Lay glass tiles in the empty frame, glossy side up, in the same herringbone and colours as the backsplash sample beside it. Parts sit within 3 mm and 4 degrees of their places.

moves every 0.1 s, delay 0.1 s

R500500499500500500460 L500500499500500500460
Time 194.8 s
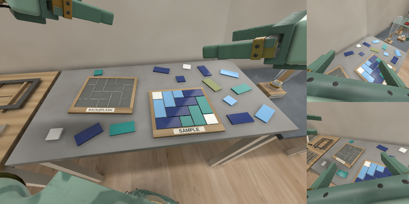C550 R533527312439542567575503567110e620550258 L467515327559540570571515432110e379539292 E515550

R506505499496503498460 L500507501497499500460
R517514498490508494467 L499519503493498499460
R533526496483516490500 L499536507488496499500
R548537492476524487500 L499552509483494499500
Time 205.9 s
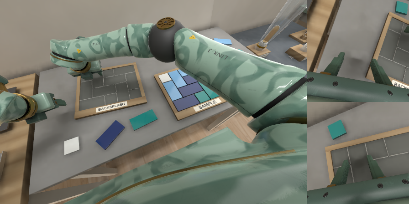C559 R430604349487588547596500527045e508541316 L404598301477586546589500545066e369550222 E477559

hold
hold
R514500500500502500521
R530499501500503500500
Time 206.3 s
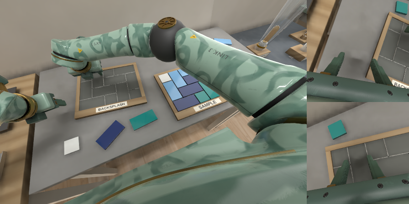C559 R433604349488587547597500525066e509541317 L404598301477586546589500545066e369550222 E477559

R549498502500506500500
R563499502500508500500
R570499502500508500500
R571499502499508499500e557482520
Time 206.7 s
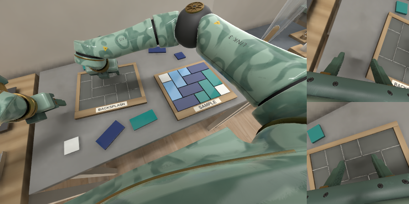C559 R458603350492587548599501516066e529537328 L404598301477586546589500545066e369549222 E477559

R571499501499509499500e555481514
R571499501499509499500
R571498501500509499500
R572499502500509499500
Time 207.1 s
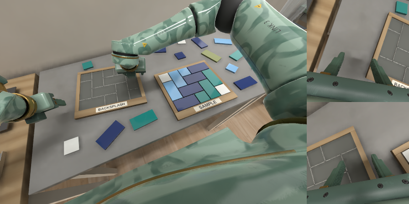C559 R487603350498587549600500504066e553531332 L404597301477586546589500545066e369549222 E477559

R571499502500509500500
R571499502499509500500
R571499501499509499500
R571498501500509499500e560496479
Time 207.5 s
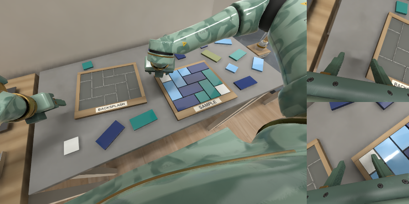C559 R512602351503588548600501493066e579530329 L404597301477586546589500545066e369549222 E477559

R571499501500509499500e561498473
R570499501500509500500e559501467
R570499501500509500500e558509460
R570498502500509499500e557509454
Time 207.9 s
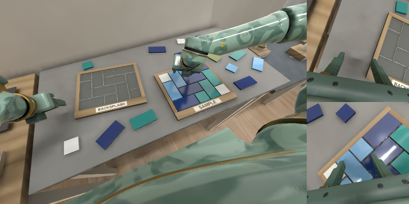C559 R540602352508587548598501481066e604531315 L404597301477586546589500545066e369549222 E477559

R571499502500509499500
R570499502500509500500
R570498502500509500500
R570498502500509499500
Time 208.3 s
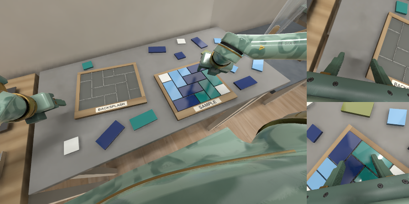C559 R573601353515588546595501468066e623536293 L404597301477586546589500545066e369549222 E477559

R569499501501508499500
R569499501501508499500e517513450
R569499502500509499500e513512456
R569498502500509500500e508510463
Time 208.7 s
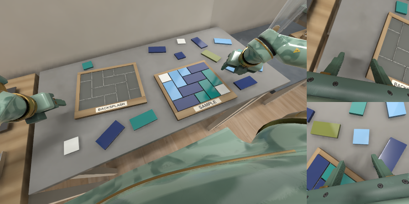C559 R602601353521588543590500457066e631541273 L404597301477586546589500545066e368549222 E477559

R569498502500509500500e505507470
R568498502500509499500e503506477
R562499502500508499500
R552499502501506499500
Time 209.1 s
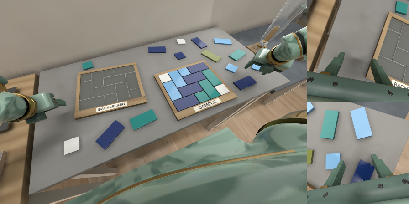C559 R626601354525588541585500448066e632544263 L404597301477586546589500545066e368549222 E477559

R537499501501504499500
R522498500500503500500
R510499500500502500500
hold
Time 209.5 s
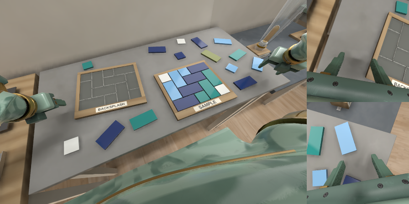C559 R637600354527588540583500444066e633543261 L404597301477586546589500545066e369549222 E477559

hold
hold
R501499511500498500500
R502500523500496500500
R502500534500494500500
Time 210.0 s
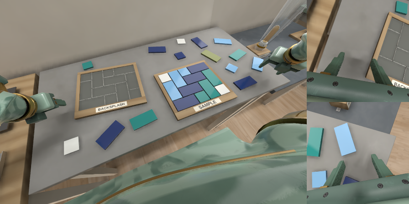C559 R638601359526588541584500446066e632543265 L404597301477586546589500545066e369549222 E477559

R503500537500493500500
R502499530500494500500
R501500519
R501499509501499499500
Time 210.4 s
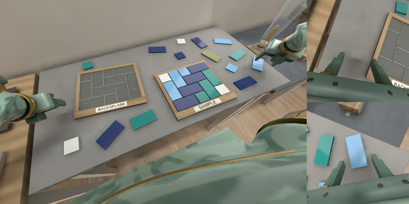C559 R638601370523588542588500452066e630540276 L404597301477586546589500545066e369549222 E477559

hold
hold
R500500499
hold
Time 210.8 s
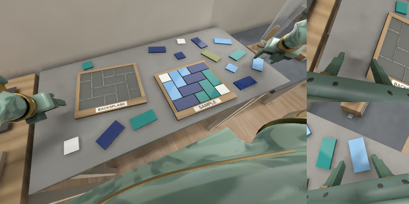C559 R639601372523587543588500453066e630540277 L404597301477586546589500545066e369549222 E477559

hold
R500500499
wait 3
R505507506500499501500
R509515513
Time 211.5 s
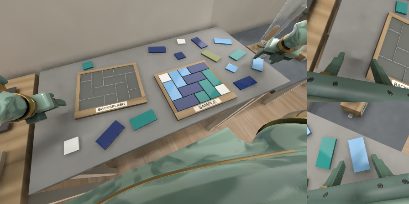C559 R639602372523587543588500453066e630540278 L404597301477586546589500545066e369549222 E477559

R509519514
R506518510
R504514505500500500500
R502509502500500500479
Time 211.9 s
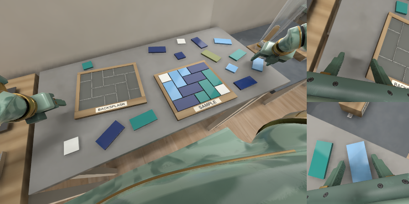C559 R642609377522588543589500453066e627538285 L404597301477586546589500545066e369549222 E477559

hold
R500501500
hold
R500499499
R500493499
R498485500
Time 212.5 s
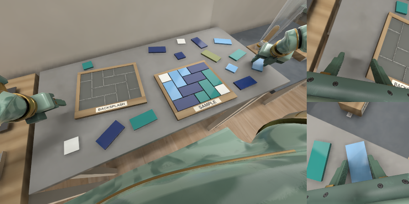C559 R642610377522588543588500453050e627538284 L404597301477586546589500545066e369549222 E477559

R486476498500499500500
R473472496500497500500
R455477493500495500500
R441486492500494500500
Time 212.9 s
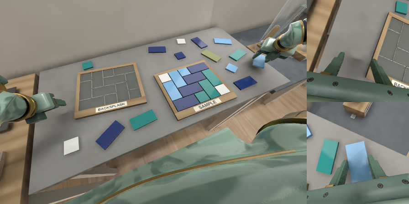C559 R632600376520588544590500457050e629538281 L404597301477586546589500545066e368549222 E477559

R434494491500493500500
R433498491500493500500
R433500490499493500500
R432500491499493501500
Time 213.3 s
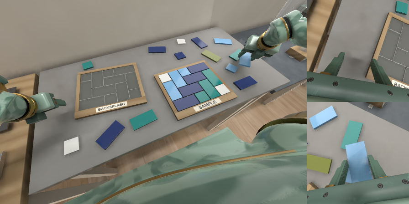C559 R608599372518587545593500464050e628537284 L404597301477586546589500545066e369549222 E477559

R432500491500493501500
R433500490500493500500
R433499490500493500500
R433499490500493501500e479491536
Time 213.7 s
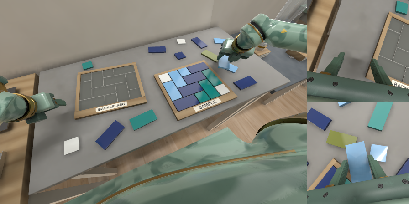C559 R581599369513587547596500473050e622535295 L404597301477586546589500545066e369549222 E477559

R434500491500493501500
R435498492500493500500
R434500490499493500500
R434499490500493500500
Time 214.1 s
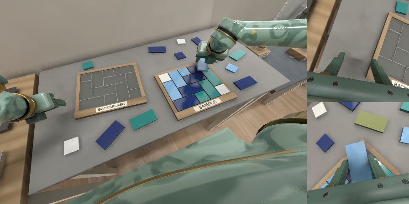C559 R549599365508588548599500484050e609531311 L404597301477586546589500545066e369549222 E477559

R434499490500493500500e455492536
R434499491500493500500e449492534
R434499491500493500500e446494530
R434499491500492501500e447497524
